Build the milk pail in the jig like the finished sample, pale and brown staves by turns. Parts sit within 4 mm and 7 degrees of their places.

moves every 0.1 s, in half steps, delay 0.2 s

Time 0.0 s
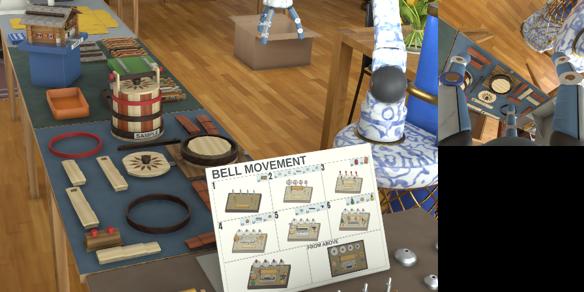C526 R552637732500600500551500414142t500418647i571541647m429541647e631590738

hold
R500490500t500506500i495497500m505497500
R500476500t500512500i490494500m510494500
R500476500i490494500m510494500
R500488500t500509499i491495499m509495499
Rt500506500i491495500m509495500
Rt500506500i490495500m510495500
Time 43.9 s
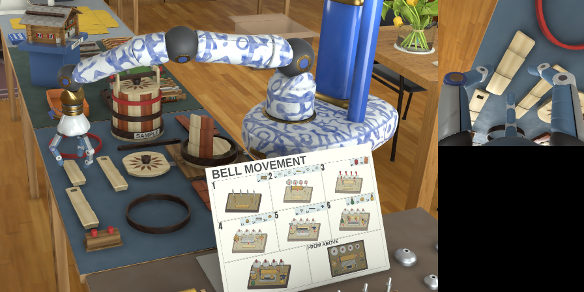C526 R406715652500600499591500541068t500458646i536521646m463521646e481621642

R500524500
R501514502
hold
hold
R500500500
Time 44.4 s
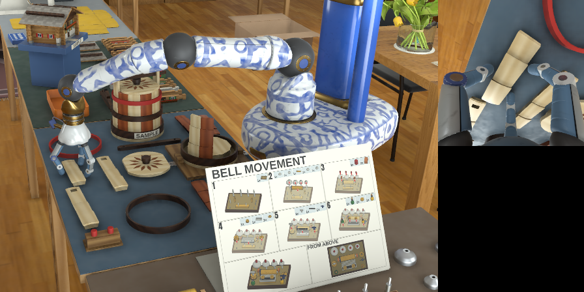C526 R406722652500600499591500541068t500458646i536521646m463521646e480626643

Rt500505500i496497500m505498500
Rt500511500i491495500m510495500
Rt500512500i490494500m510495500
Rt500502500i497499500m502499500
Rt500504498i494496498m505496498
Rt500508497i490493496m510493496
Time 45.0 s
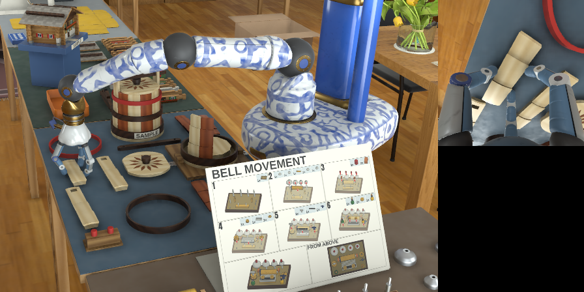C526 R406722652500600499591500541053t500465647i529518647m471518647e480626643

Rt500510497i489492496m511492496
Rt500512497i489492496m511492496
Rt500513497
Rm507493498
hold
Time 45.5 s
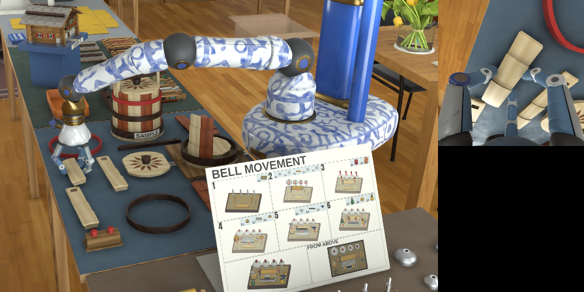C526 R406722652500600499591500541042t500465646i521516644m479516644e480626643

R500496500
R500490500498498501500
R502476501493488506500
R510460505487474512500
R522444510477456521500
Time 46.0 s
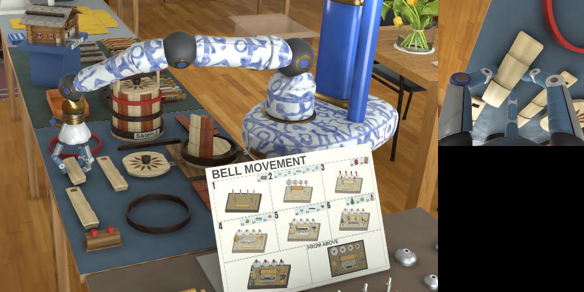C526 R406721652500600498591501542041t500466647i520516644m480516644e480625643

R535436519468440532500
R552434528465428544500
R568438534468424553500
R582446538471428559500
R590456542476434559500e553434664
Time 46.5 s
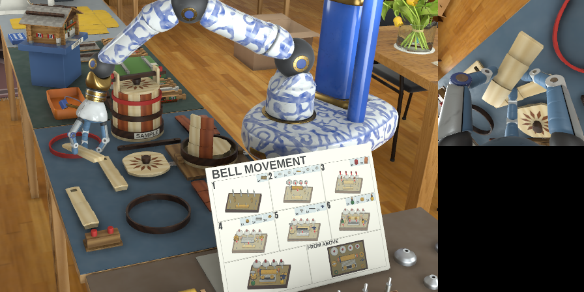C526 R414706656479593469556537574041t500466647i520516644m480516644e486598654

R594464543478440561500
R602468547480444566500
R609472551482448572500
R618478555484452580500
R623482557486458586500
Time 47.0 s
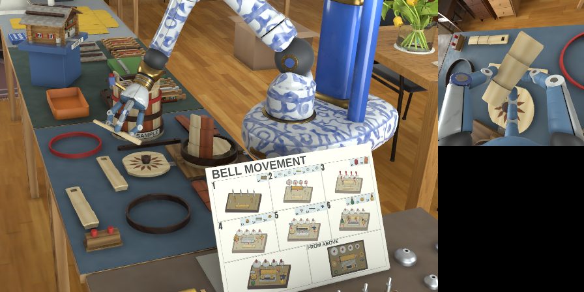C526 R438694666459565436482562576040t500466647i520516644m481516644e499581692

R628486558487466589500
R630490559489472591500
R630494559490478584500
R630496557491484574500
R632500557493490554500
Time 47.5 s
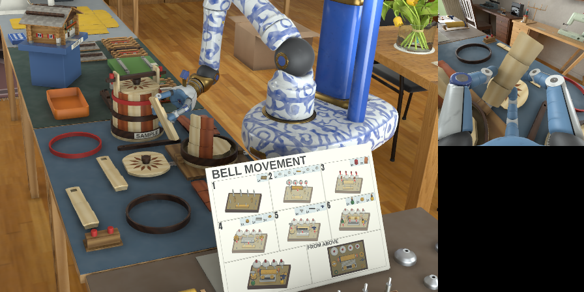C526 R470689680447521418423528557040t500466647i520516644m481516644e511592724

R632504557495496533500
R622510552496498516500
R609514545
R583514534
R557512523
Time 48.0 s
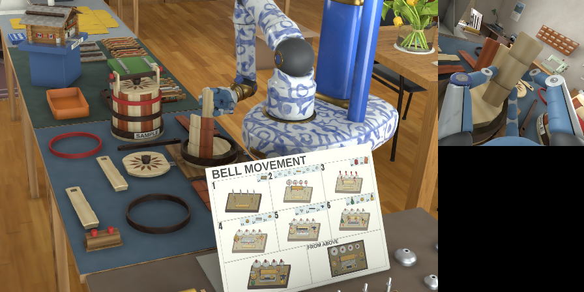C526 R502688694447499415415500553040t500466647i520516644m481516644e529607743

R529508512
R510504505
R502502501
R502500499500498500500
hold
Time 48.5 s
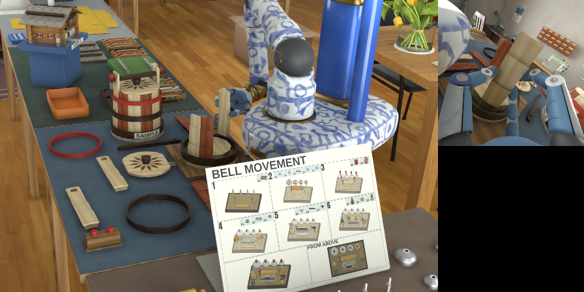C526 R512690698447499415415500553040t500466647i519516644m481516644e536610747

R500500500
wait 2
R500500500500498500500
R500502500502494499500
R498504501502490499500
R499508502502490499500
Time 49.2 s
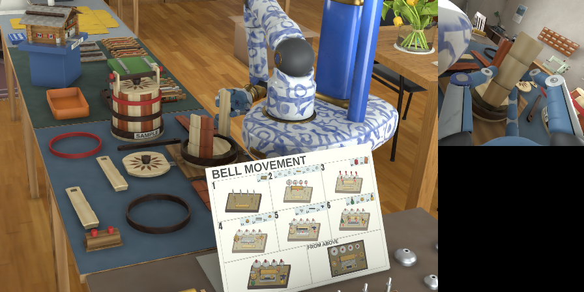C526 R512691698448499414414500552040t500466647i519516644m481516644e535610747

R499510502500492500500
R500512500
R499516498500498500500
R499522498
R500526500
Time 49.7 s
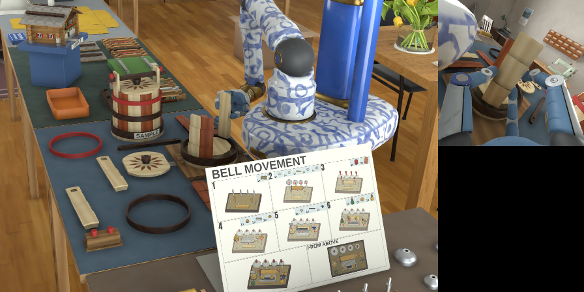C526 R512693698455500411411500545040t500466647i519516644m481516644e533612747

R500526500
R500520500
R500514500
R500508500502500499500
hold
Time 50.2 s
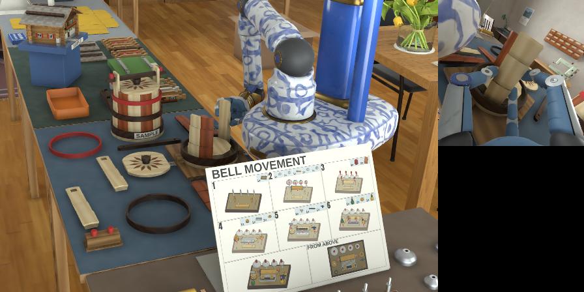C526 R512699698455500411411500545040t500466647i519516644m481516644e532618748

hold
Rt500510497i497494498m503495498
Rt500503499i499498499m501498499
Rt500499500i501500500m499500500
Rt500499500i501501500m499501500
Rt500499500i502501500m498501500
Rt500498500i503501500m497501500
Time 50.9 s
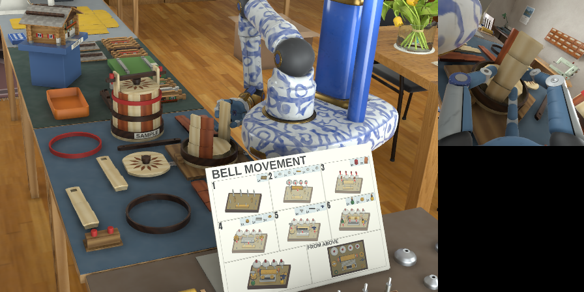C526 R512700698455500411411500545043t500463647i520516644m480516644e532618748

Rt500495500i508503501m492503501
Rt500489500i515506502m485506502
Rt500490500i516506502m483506502
Rt500494500i513504502
Rt500499500m491502501
Rm491502501
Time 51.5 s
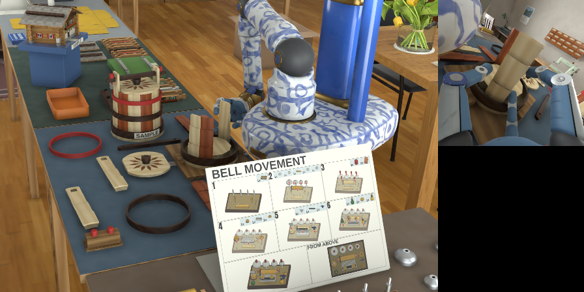C526 R512700698455500411411500545066t500454647i533521646m468521646e532618748

R500502500m490502501
R502502506m489502500
R506500513501500502500m488502500
R507490525507498504500i501500500m490501500
R504476536521498508500t500503500i498498500m499498500
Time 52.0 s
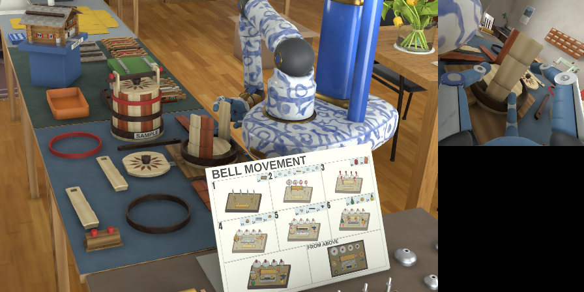C526 R512700698455501411411500545075t500453647i540523647m463524647e533618748

R488452543543494519500t500505500i497498500m504499500
R470432540563488529500m505499500
R443422519580480537500m505499500
R421426492587472539500m505498500
R401438463586466535500t500503499i497498499m503499499
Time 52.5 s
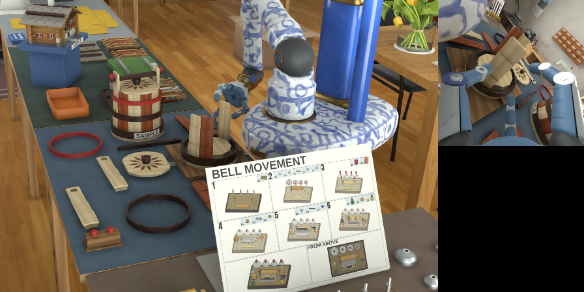C526 R510691707458521412411476537073t500457647i538521647m459523647e534599742

R393452440582460532500t500501500i499500500m503499500
R390468424576456525500
R390480412568456519500t500499500m501499500
R390490403563454515500
R393496400557452510500
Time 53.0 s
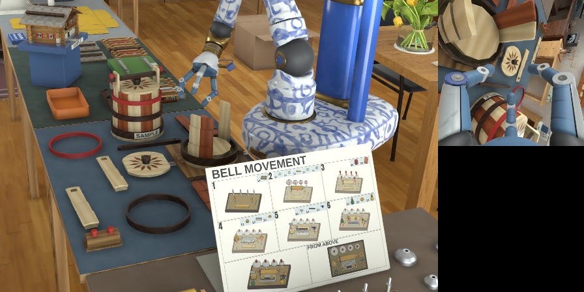C526 R486679697470569434422442475068t500459647i536521647m463522647e532565707

R396502397552452506500
R397508393549452502500
R398516388546452501500
R401520385545450497500
R408526387540450494500
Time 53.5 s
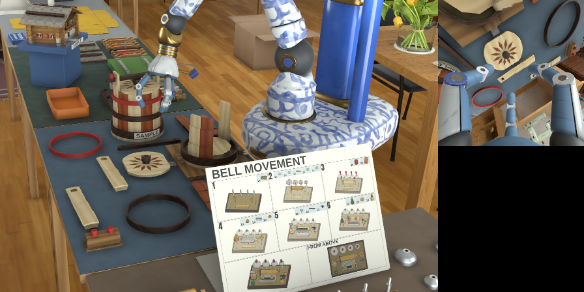C526 R460679672486593466450464421068t500458646i536521647m464521646e523561683

R410530387537448491500
R415536388529446493500
R419540388520446496500
R425544389510442499500
R430550389504440501500
